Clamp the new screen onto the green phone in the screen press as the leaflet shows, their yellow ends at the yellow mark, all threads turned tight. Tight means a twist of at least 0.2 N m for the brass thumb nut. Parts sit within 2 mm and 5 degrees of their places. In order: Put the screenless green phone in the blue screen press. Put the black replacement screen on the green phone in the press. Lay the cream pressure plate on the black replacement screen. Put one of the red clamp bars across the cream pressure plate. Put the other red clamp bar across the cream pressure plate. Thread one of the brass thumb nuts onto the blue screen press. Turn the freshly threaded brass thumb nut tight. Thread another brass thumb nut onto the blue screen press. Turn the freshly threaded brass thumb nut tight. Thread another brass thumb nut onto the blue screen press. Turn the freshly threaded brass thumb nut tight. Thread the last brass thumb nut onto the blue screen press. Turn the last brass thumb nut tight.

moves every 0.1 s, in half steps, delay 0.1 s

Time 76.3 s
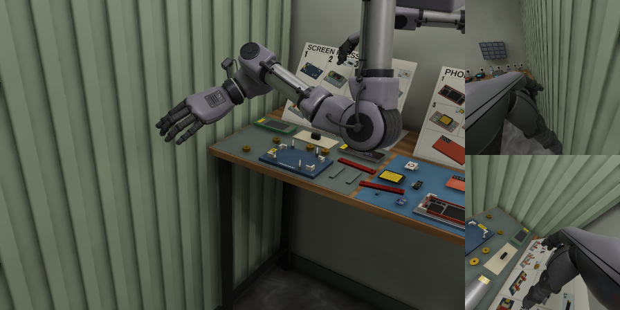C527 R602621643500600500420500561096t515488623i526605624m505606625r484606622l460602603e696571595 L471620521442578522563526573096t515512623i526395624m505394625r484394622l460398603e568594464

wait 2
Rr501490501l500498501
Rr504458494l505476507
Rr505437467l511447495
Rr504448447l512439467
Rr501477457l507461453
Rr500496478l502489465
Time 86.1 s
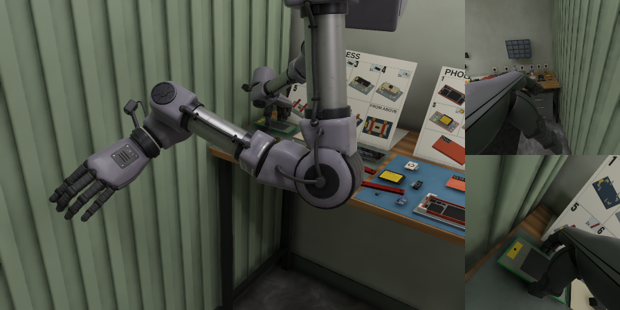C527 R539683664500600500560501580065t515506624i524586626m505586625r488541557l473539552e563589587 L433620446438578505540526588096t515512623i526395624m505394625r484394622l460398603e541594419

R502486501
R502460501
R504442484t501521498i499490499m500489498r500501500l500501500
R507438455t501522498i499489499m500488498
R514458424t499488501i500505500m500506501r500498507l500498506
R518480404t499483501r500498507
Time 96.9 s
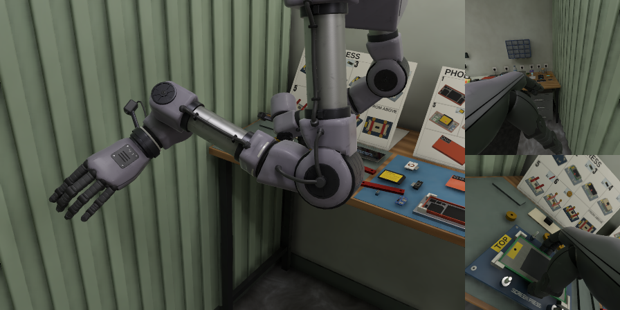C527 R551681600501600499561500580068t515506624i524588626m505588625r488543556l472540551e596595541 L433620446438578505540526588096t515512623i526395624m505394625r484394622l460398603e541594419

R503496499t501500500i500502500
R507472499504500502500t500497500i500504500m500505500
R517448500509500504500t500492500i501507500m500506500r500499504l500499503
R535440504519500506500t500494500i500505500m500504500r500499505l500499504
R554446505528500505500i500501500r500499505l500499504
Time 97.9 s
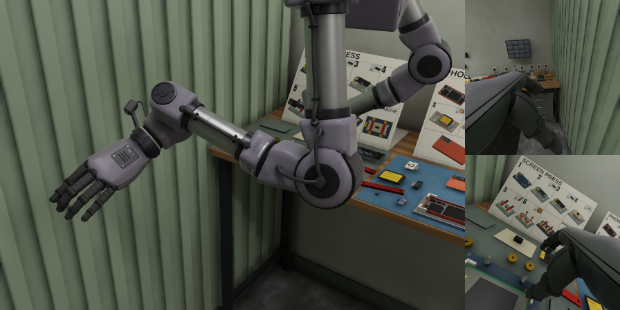C527 R575665604501597524561480577078t515501624i525594626m505593625r489540566l473538559e618585536 L433620446438579505540526588096t515512623i526395624m505394625r484394622l460398603e541594419

R599506517506502485500t500499500i500499500
R589512515505502489500m500501500
R581520514502502490500
R565524511501502492500
R545522507500502494500
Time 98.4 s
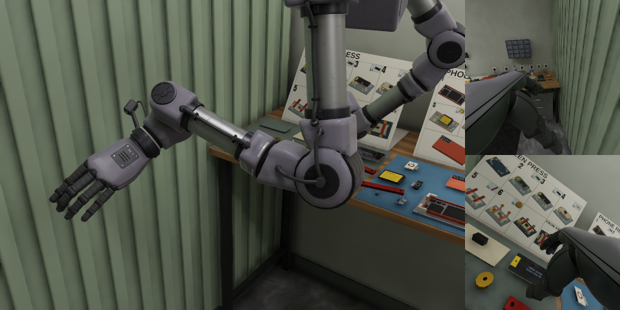C527 R599668608512595528560471575077t515501625i525593626m505593625r489540566l473538559e629577542 L433620446438579505540526588096t515512623i526395624m505394625r484394622l460398603e541594419

R524514504
R512506503
R502502501
hold
hold
hold
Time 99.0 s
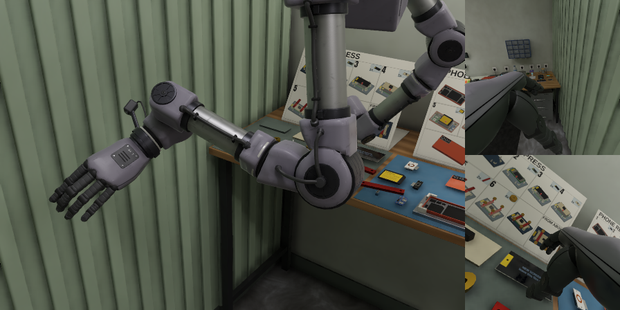C527 R604671609514595528560469574077t515501625i525593626m505593625r489540566l473538559e630577544 L433620446438578505540526588096t515512623i526395624m505394625r484394622l460398603e541594419

R502508505490500503500
R506518511482502508500
R508522516475502514500
R508526516472502515500
R508524516471502514500
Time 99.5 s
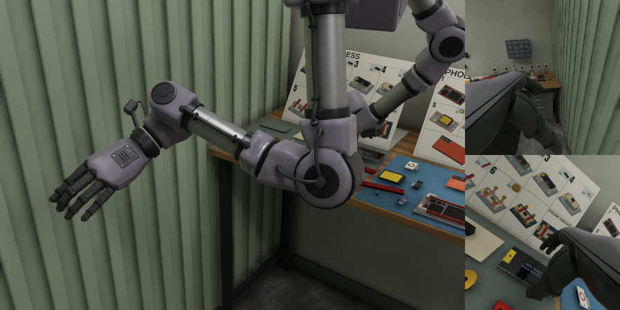C527 R605675611507599514562484577077t515501625i525593626m505593625r489540566l473538559e632575548 L433620446438578505540526588096t515512623i526395624m505394625r484394622l460398603e541594419

R507524516476502512500
R505526509484500507500
R501528503
R500524500
R500516500
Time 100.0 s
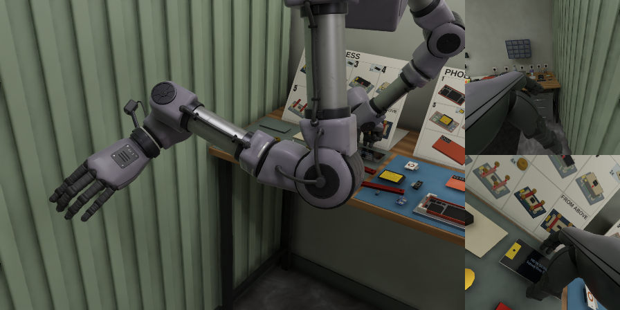C527 R606682612501600500563500578077t515501625i525593626m505593625r489540566l473538559e632575556 L433620446438578505540526588096t515512623i526395624m505394625r484394622l460398603e541594419

R500508500
hold
R500500500
Rt500501500i500499500m500498500
Rt500504500i500496500m500494500
Rt500508500i499492500m500491500
Rt500509500i499491500m500495500
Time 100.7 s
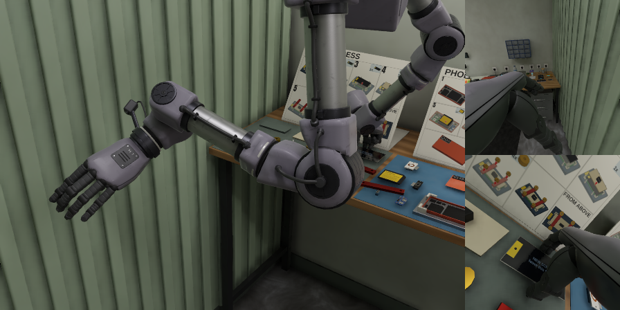C527 R606684613501600500563500578076t515501625i525592626m505592625r489540566l473538559e631576556 L433620446438578505540526588096t515512623i526395624m505394625r484394622l460398603e541594419

Rt500504500i500496500m500495500
Rt500499500i500501500m500499500
Rt500507500i500497500m500496500r500500499
Rt501516499i500493500m500493499r500500497l500500497
Rt501522498i499490499m500490498
Rt501520498r500500497
